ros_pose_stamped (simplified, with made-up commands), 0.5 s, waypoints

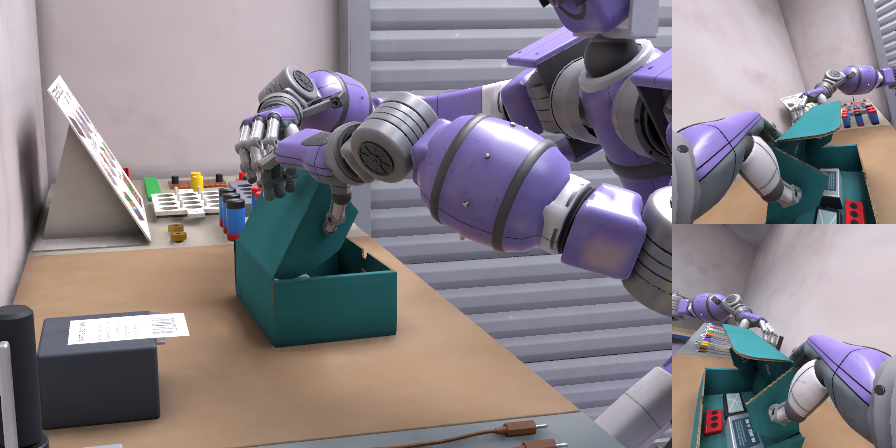R 541 -100 981, 2 60 -80, 53 67 52, 50, tips 15 15 125, 20 81 125, 4 81 125, -13 80 122. L 539 70 981, 3 -59 -81, -53 67 -51, 61, tips 14 -8 124, 21 -84 126, 4 -84 125, -12 -84 122. Base. Camera 767 1183 1197, -22 -95 -21, -97 23 -1
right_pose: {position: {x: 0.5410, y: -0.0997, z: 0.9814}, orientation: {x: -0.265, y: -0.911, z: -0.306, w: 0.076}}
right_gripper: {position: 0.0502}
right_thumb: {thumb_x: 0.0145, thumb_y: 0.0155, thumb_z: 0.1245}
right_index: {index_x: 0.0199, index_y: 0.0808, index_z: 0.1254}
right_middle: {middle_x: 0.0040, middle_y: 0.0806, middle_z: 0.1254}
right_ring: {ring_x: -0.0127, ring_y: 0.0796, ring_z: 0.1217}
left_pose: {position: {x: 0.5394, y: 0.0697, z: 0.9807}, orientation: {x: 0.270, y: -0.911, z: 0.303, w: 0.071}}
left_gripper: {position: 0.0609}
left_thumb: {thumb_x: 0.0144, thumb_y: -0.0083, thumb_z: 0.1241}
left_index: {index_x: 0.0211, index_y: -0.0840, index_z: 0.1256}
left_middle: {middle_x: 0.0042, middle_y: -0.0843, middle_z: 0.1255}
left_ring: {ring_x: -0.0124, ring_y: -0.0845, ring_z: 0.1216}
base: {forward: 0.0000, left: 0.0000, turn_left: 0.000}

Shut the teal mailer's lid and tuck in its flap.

right_pose: {position: {x: 0.5098, y: -0.1009, z: 0.9476}, orientation: {x: -0.187, y: -0.906, z: -0.357, w: -0.128}}
right_gripper: {position: 0.0499}
right_thumb: {thumb_x: 0.0144, thumb_y: 0.0138, thumb_z: 0.1236}
right_index: {index_x: 0.0211, index_y: 0.0798, index_z: 0.1254}
right_middle: {middle_x: 0.0040, middle_y: 0.0795, middle_z: 0.1253}
right_ring: {ring_x: -0.0127, ring_y: 0.0759, ring_z: 0.1217}
left_pose: {position: {x: 0.5098, y: 0.0709, z: 0.9474}, orientation: {x: 0.196, y: -0.904, z: 0.356, w: -0.132}}
left_gripper: {position: 0.0573}
left_thumb: {thumb_x: 0.0158, thumb_y: -0.0115, thumb_z: 0.1243}
left_index: {index_x: 0.0210, index_y: -0.0842, index_z: 0.1256}
left_middle: {middle_x: 0.0043, middle_y: -0.0842, middle_z: 0.1255}
base: {forward: 0.0001, left: 0.0001, turn_left: 0.000}
